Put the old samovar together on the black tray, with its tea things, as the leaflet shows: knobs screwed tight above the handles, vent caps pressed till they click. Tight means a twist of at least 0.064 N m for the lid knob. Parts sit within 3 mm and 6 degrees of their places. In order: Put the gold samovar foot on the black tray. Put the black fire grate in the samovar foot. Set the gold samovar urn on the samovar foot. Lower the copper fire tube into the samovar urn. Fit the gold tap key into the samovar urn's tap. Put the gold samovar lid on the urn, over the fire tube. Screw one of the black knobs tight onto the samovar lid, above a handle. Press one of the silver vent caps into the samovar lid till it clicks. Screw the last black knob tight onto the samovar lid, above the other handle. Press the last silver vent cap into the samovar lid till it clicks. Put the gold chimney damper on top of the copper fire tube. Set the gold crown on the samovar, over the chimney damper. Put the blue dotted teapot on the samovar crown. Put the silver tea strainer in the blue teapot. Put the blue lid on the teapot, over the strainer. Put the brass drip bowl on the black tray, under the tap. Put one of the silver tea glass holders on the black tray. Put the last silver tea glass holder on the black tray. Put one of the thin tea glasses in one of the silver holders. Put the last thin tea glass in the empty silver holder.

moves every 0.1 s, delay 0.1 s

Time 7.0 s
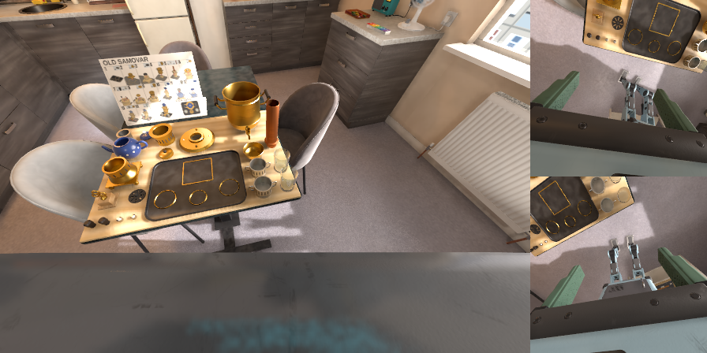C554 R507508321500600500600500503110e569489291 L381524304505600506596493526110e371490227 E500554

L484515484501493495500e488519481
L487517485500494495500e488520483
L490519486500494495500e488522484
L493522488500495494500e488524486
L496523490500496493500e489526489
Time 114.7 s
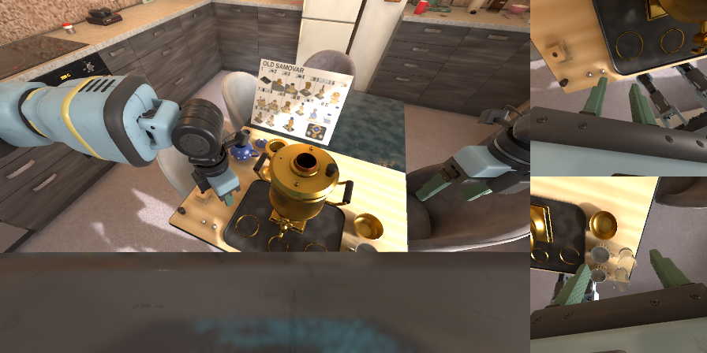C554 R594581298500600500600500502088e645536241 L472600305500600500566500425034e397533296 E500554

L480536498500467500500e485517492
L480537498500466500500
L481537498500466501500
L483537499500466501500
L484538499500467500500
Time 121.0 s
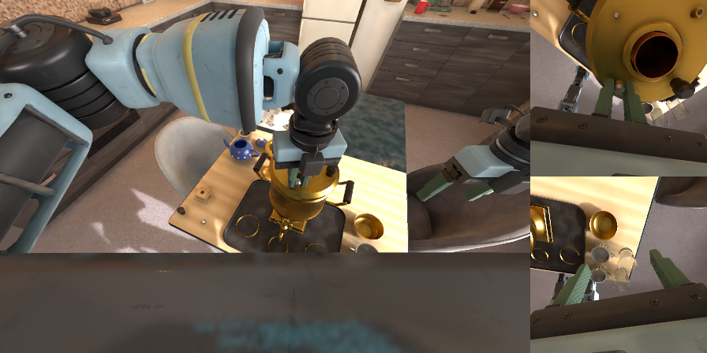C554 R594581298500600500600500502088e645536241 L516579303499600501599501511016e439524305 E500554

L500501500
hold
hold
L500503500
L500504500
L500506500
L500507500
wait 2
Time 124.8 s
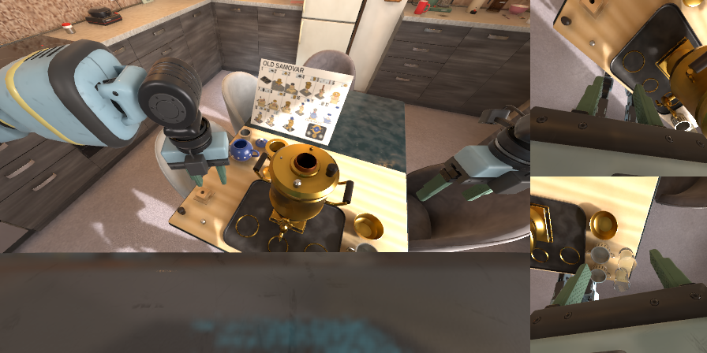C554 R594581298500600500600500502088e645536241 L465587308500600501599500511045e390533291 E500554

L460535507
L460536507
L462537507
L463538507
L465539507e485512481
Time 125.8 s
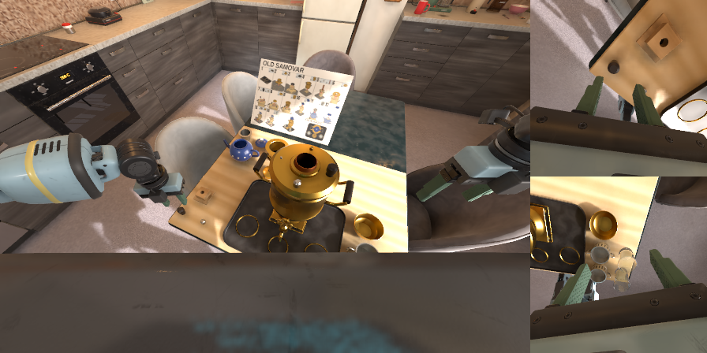C554 R594581298500600500600500502088e645536241 L426630315500600500599500512045e369550270 E500554

L498516500
hold
hold
hold
L502506501
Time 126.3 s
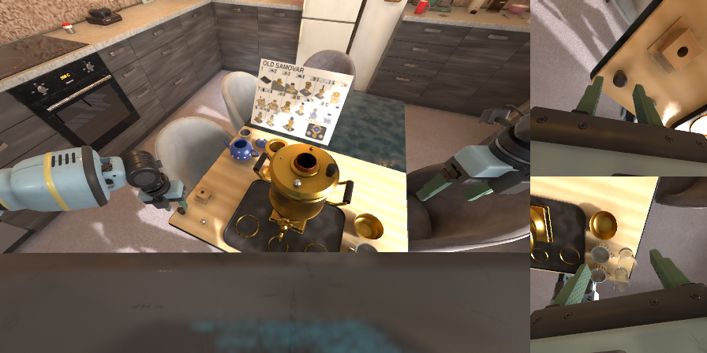C554 R594581298500600500600500502088e645536241 L424638316500600500599500512045e369553270 E500554

L503511501501501501500
L502513500
L500512500
L499508500
hold
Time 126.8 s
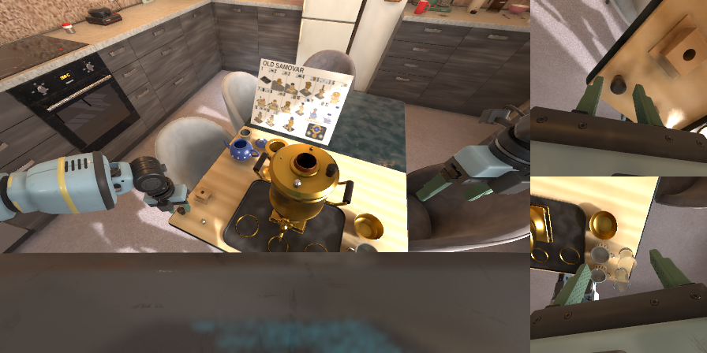C554 R594581298500600500600500502088e645536241 L425643316499600501599501511045e371556271 E500554

hold
L501500499500500500460
L500500500500500500460
L500500500500500500460
L500500500500499500471
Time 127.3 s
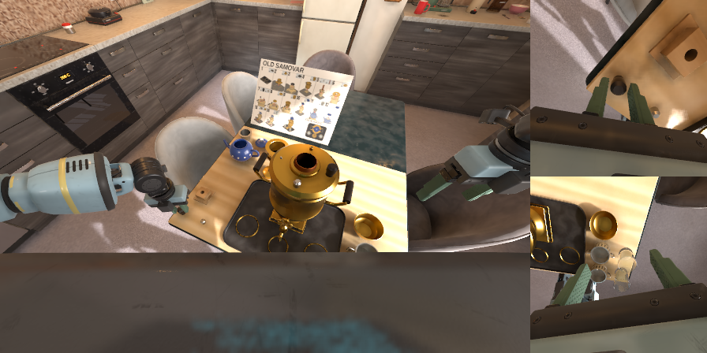C554 R594581298500600500600500502088e645536241 L425643316499600501599500511023e371556271 E500554

hold
hold
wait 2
L501487500
L503472500
L510461501500499500500e499483502
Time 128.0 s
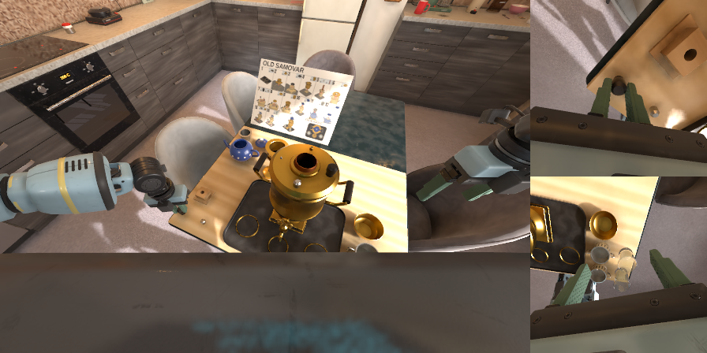C554 R594581298500600500600500502088e645536241 L425641316499600501599500512022e370555271 E500554

L519456501499497500500e503482508
L525454502499497500500e506483512
L528456501499497500500e509485515
L529456502500496500500
L531457501500496500500
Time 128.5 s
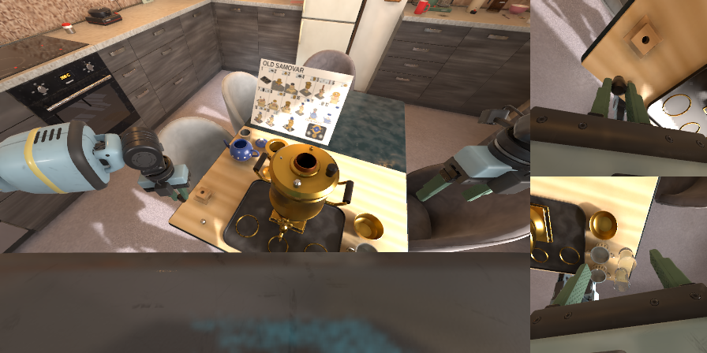C554 R594581298500600500600500502088e645536241 L435618317499600501599500516022e372546275 E500554

L532458501500497500500
L533459502499497500500
L535460503499497500500e524480522
L536461503500497499500e527478521
L537463502500497499500
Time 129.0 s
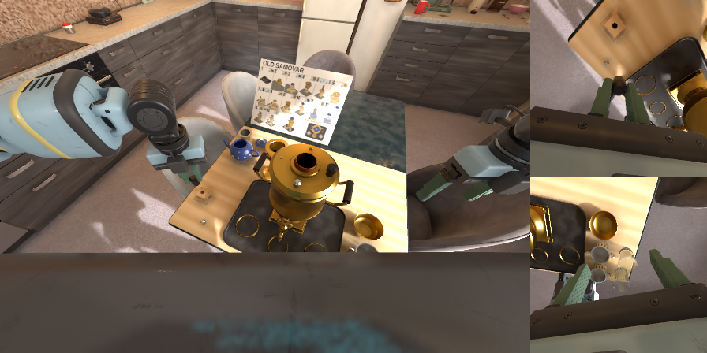C554 R594581298500600500600500502088e645536241 L453594318499600501597501522022e383537286 E500554

L538464502500497500500
L540466503500497500500
L542467504500497500500
L544469504500497500500
L545473504500496500500e541480512
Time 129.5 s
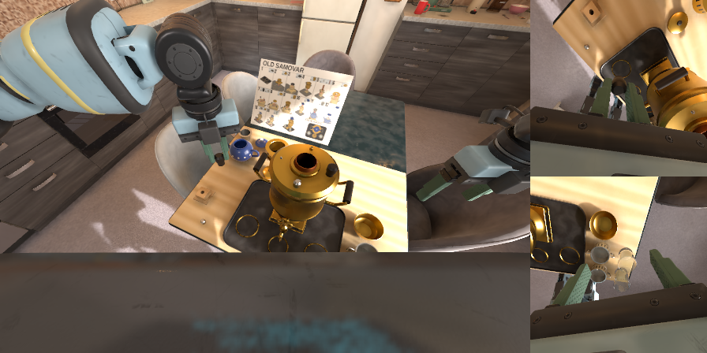C554 R594581298500600500600500502088e645536241 L474575319499600500596501528022e401527297 E500554

L547478504500496499500
L548483505501497499500
L549495506501497500500
L546506505500497500500
L530517503
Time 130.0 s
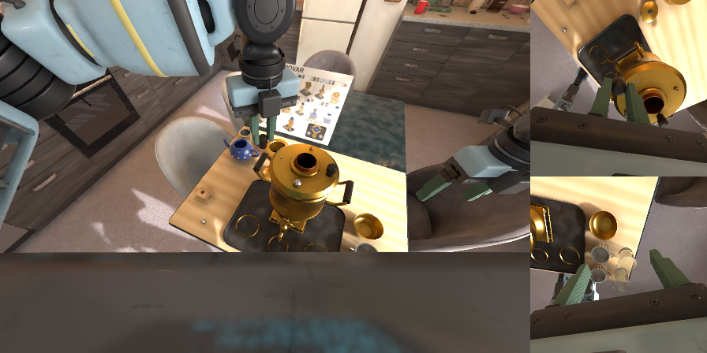C554 R594581298500600500600500502088e645536241 L501565322499600501594501535022e426520304 E500554

L512521502501499499500
L502515501e501504501
hold
L500500500500500500500
L500501500
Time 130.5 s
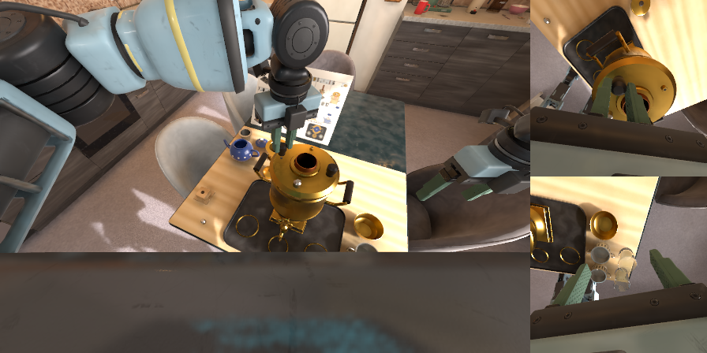C554 R594581298500600500600500502088e645536241 L509572323500600501593500536022e434523305 E500554

hold
hold
hold
L499500501
hold
hold
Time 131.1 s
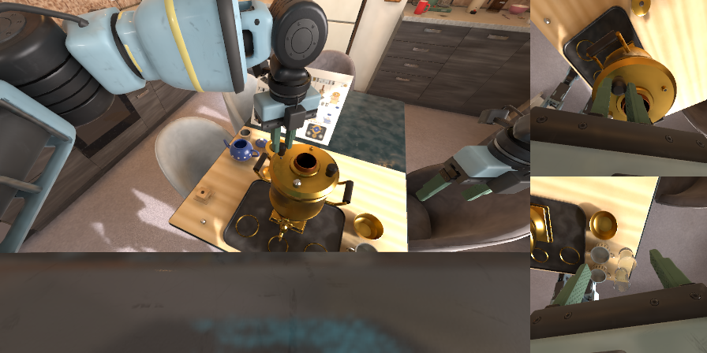C554 R594581298500600500600500502088e645536241 L509572324499600501593500537022e434523305 E500554

hold
L501504498
L501508497
L501509498
L500506500
L500503500
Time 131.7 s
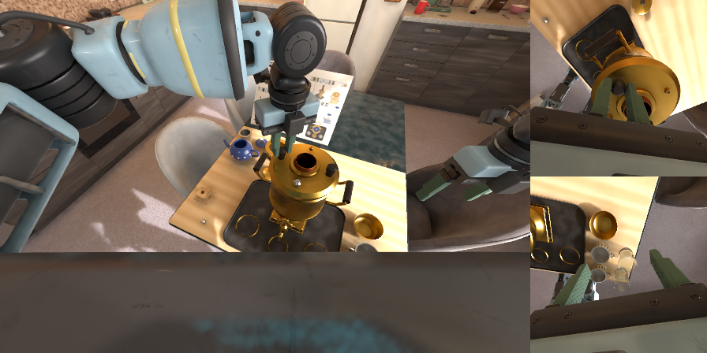C554 R594581298500600500600500502088e645536241 L509575323499600501593500536022e434524305 E500554

hold
hold
L500503500500508500507
L500503500500518500500
L500503500500532501500
L500503500500546501500
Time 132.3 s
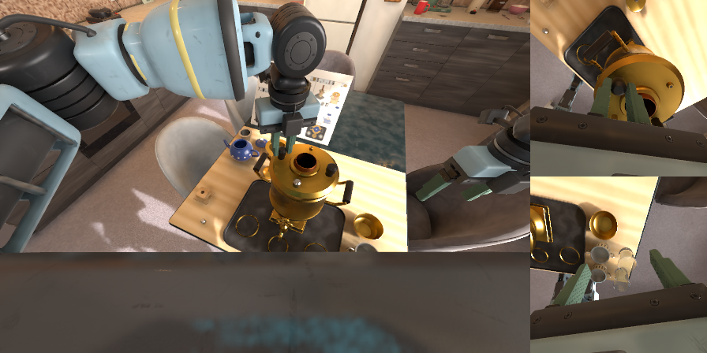C554 R594581298500600500600500502088e645536241 L509575323499600501598500518022e434525305 E500554

L500503500499552501500e500504501
L500503500499553500500
L500503500500553500500
L500503500500553501500
L500503500499553501500e501503500
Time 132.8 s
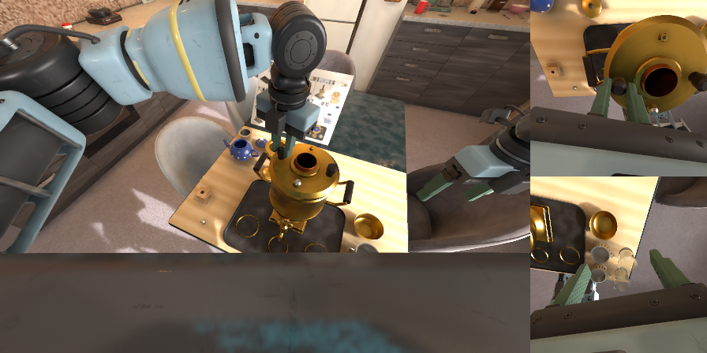C554 R594581298500600500600500502088e645536241 L509574323499600501570501429022e434527306 E500554

L500503500499553501500
L500502500500553500500
L500502500500553500500
L500502500500553501500e500502500
L500502500500553501500
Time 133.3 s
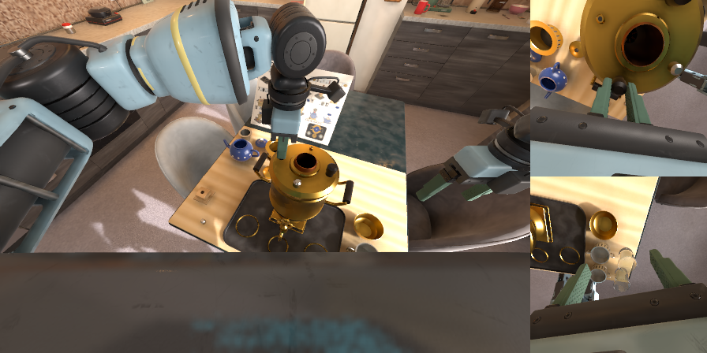C554 R594581298500600500600500502088e645536241 L509575323499600501478501402022e434530306 E500554

L500502500499553501500
L500502500499553501500
L500502500499553500500e500503501
L500502500500553500500
L500502500500553500500
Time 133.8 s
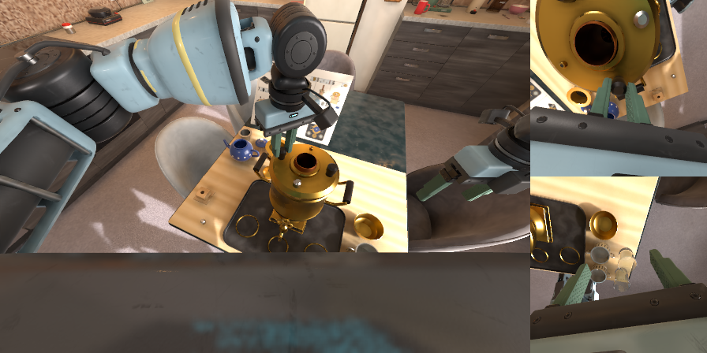C554 R594581298500600500600500502088e645536241 L509574323499600501406500466022e434531306 E500554

L500502500500553501500e500502500
L500502500499552501500
L500502500499553501500
L500502500500553500500e500502500
L500502500500549500500
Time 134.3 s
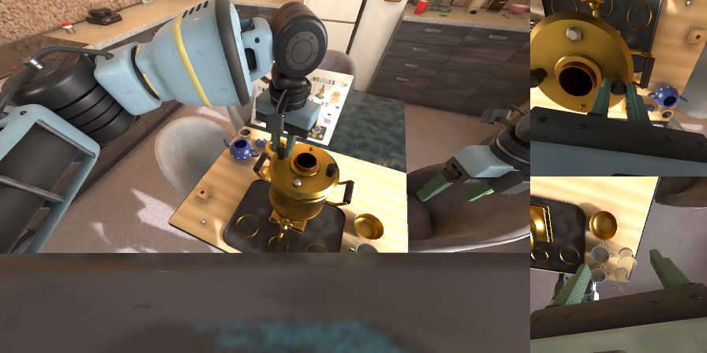C554 R594581298500600500600500502088e645536241 L509574323499600501420499560022e435533306 E500554

L500502500500531500500
hold
hold
hold
L500502500499500501515
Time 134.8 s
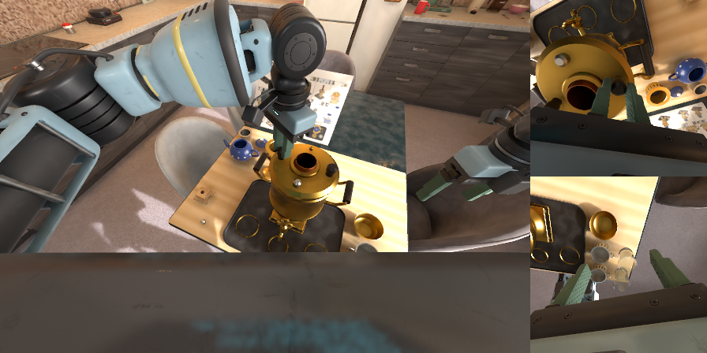C554 R594581298500600500600500502088e645536241 L509575323499600501447499585022e434533306 E500554

L500502500499500501509
L500501500500500500500
L500500499501500500497
hold
hold
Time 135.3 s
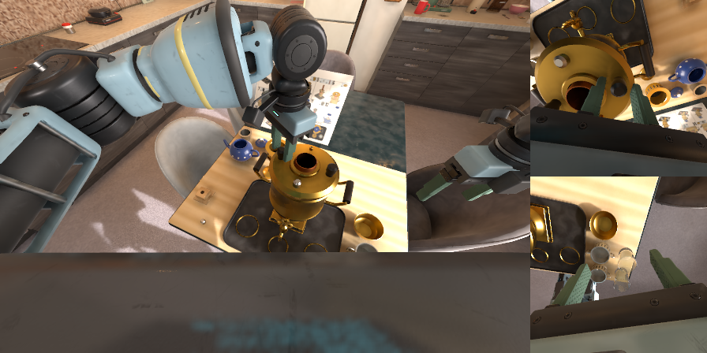C554 R594581298500600500600500502088e645536241 L509575323499600501448498585037e435533306 E500554

L500500501500500500497
L500500501500500500497
L500499500500496499500
L500499500500489499500
L500499500500475500500
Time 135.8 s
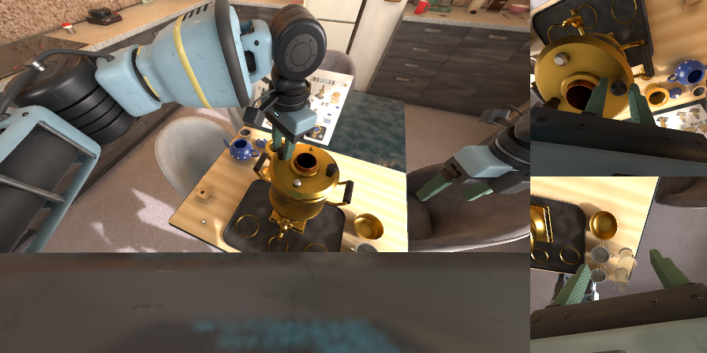C554 R594581298500600500600500502088e645536241 L509575323499600501444499583031e435533306 E500554

L500500500500459500500e500496500
L500500500500450500500
L500500500500448500500
L500499500500447499500
L500500500500447499500e499496499
